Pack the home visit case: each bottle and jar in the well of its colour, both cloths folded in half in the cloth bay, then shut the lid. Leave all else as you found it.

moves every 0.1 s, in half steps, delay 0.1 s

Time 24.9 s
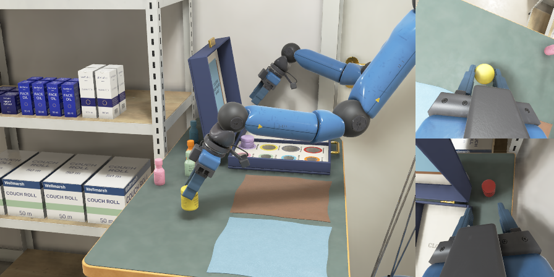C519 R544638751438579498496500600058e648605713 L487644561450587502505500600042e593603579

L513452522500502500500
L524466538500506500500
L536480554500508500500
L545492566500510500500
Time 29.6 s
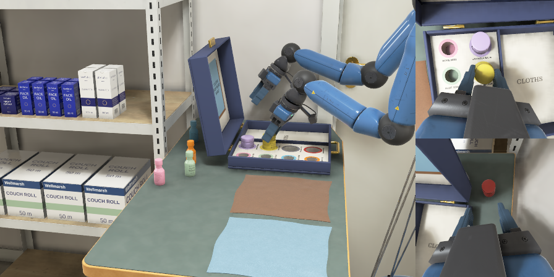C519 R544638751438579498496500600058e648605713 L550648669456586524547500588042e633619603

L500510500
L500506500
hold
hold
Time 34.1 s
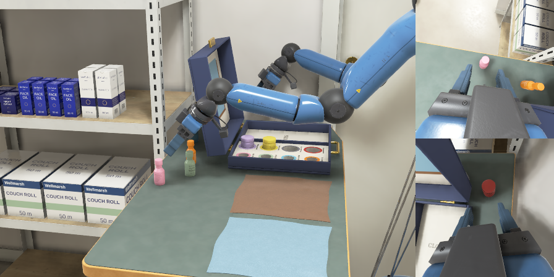C519 R544638751438579498496500600058e648605713 L472636614438577515523500597056e587599597

hold
L500500500
hold
hold
L496502501
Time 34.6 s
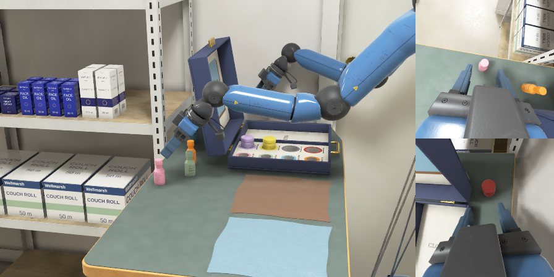C519 R544638751438579498496500600058e648605713 L470638615438577515523500597056e586598598

L490508502
L486514503
L484520503500500502500
L480522504
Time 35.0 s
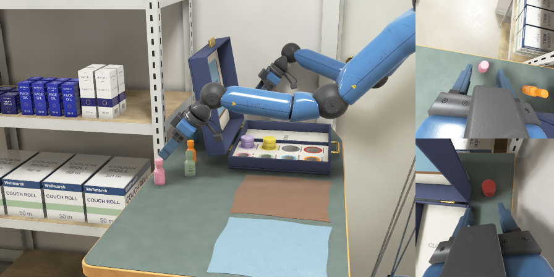C519 R544638751438579498496500600058e648605713 L468639616438577515523500597056e584596598

L480520504
L482520504
L482518504
L486516503
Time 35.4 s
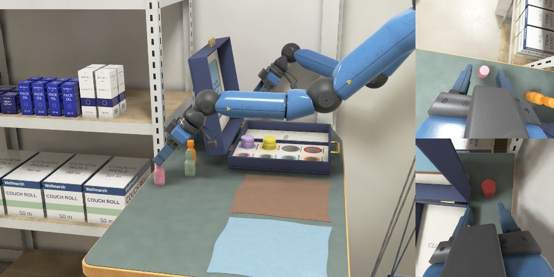C519 R544638751438579498496500600058e648605713 L463644616437576515523500597056e579592599

L490510502
L494504501
hold
hold
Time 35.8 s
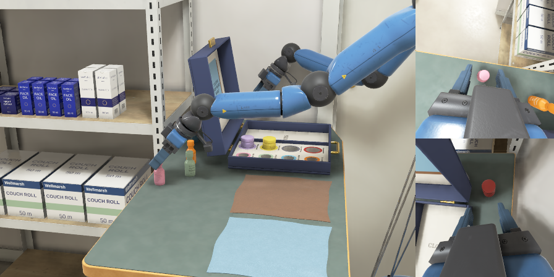C519 R544638751438579498496500600058e648605713 L461647617437576515523500597056e576588599

hold
L502500500500500500497
hold
hold
hold
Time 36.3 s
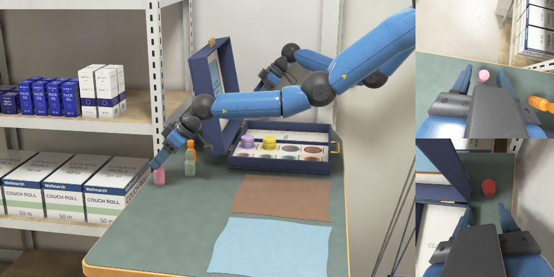C519 R544638751438579498496500600058e648605713 L461647617437576515523500597056e576588599

L500498500500500500497
hold
L500498500500500500497
hold
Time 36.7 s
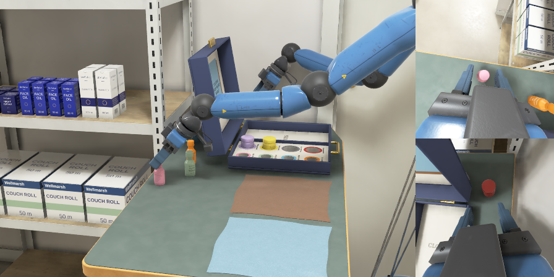C519 R544638751438579498496500600058e648605713 L461647617437576515523500597047e576588599

L500500500500500500497
hold
L502498500500500500497
hold
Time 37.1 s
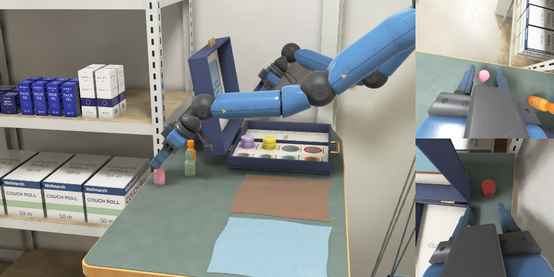C519 R544638751438579498496500600058e648605713 L461647617437576515523500597041e576588599

L500500500500500500497
hold
L500500500500500500497
hold
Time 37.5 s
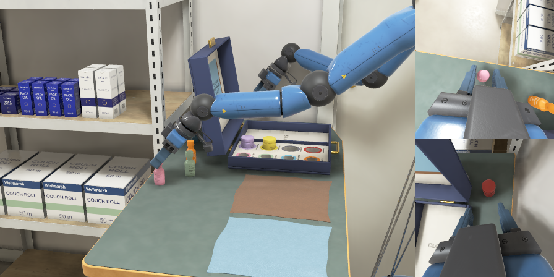C519 R544638751438579498496500600058e648605713 L461647617437576515523500597035e576588599

L500498500500500500497
hold
L502498500500500500497
hold
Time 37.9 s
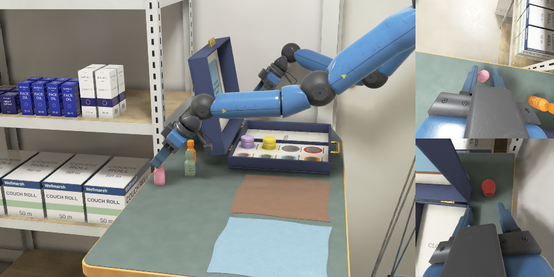C519 R544638751438579498496500600058e648605713 L461647617437576515523500597029e576588599

L500500500500500500497
hold
L500500500500500500497
hold
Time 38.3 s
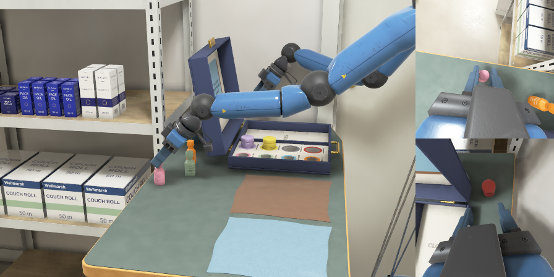C519 R544638751438579498496500600058e648605713 L461647617437576515523500597024e576588599

L502498500500500500497
hold
L500498500500500500497
hold
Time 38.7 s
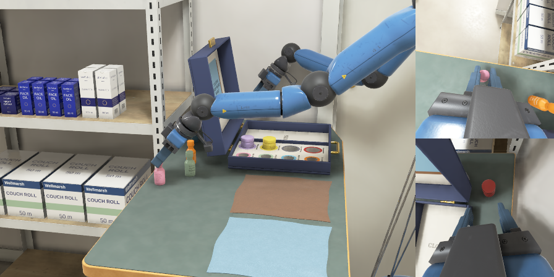C519 R544638751438579498496500600058e648605713 L461647617437577515523500597022e576588599

hold
hold
L500492500
L500484500
L502472500
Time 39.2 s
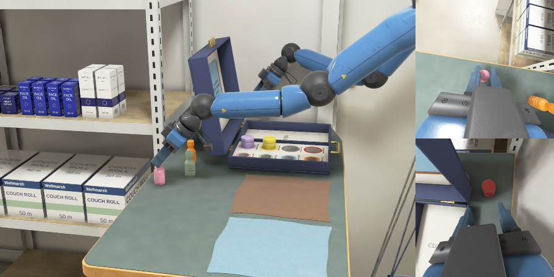C519 R544638751438579498496500600058e648605713 L461646617437577515523500597022e576588599

L502460500
L506452499
L514448497
L532456495
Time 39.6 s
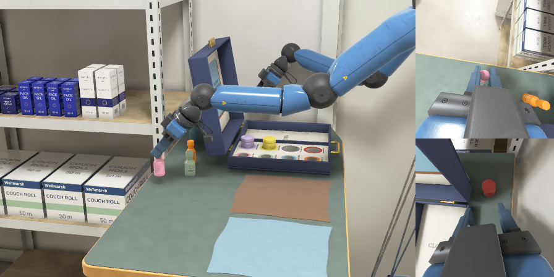C519 R544638751438579498496500600058e648605713 L461638617437577515523500597022e578590599

L551468491
L567478490500502502500
L577486488500504502500
L583492488500504500500
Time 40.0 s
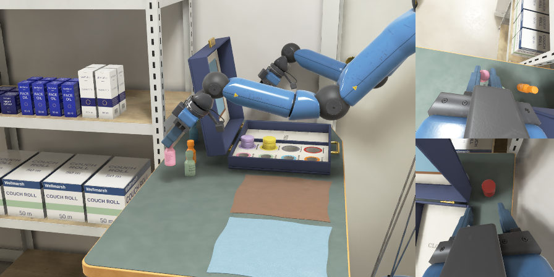C519 R544638751438579498496500600058e648605713 L472631615437576515523500597022e587599598

L584492490
L583492495500504500500
L580494501
L574496513500506498500
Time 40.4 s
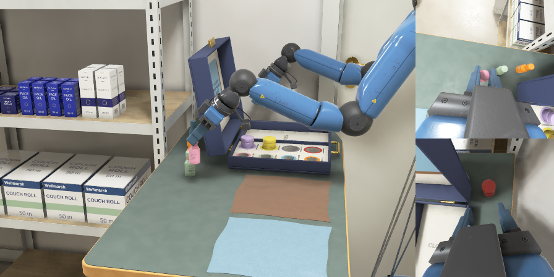C519 R544638751438579498496500600058e648605713 L488629613437576516525500597022e603610596

L571500526500510498500
L567502537500512500500
L563504546500514500500
L561504556500516500500
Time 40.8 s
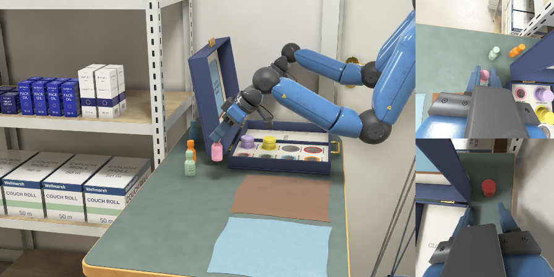C519 R544638751438579498496500600058e648605713 L506628618439576520532500595022e615615595

L559506563500516500500
L553506566500516500500
L546506570502514500500
L536508572502508500500
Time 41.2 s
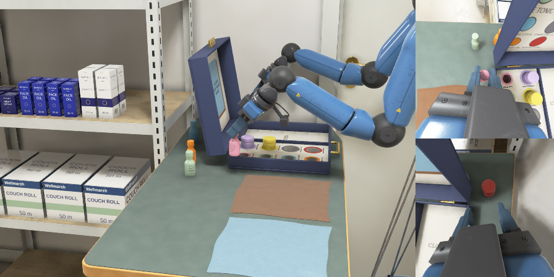C519 R544638751438579498496500600058e648605713 L520629631441576527543501590022e624618597

L526508572500504500500
L515506568
L509506561
L507514541
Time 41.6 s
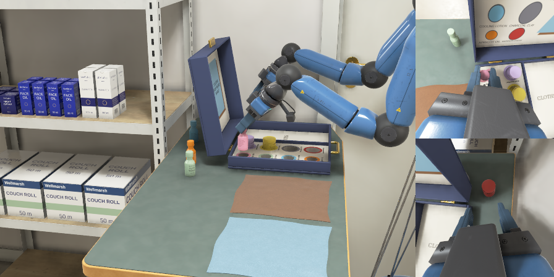C519 R544638751438579498496500600058e648605713 L526631647443576530547500588022e627618599

L505522522
L502520510
L500514502
hold
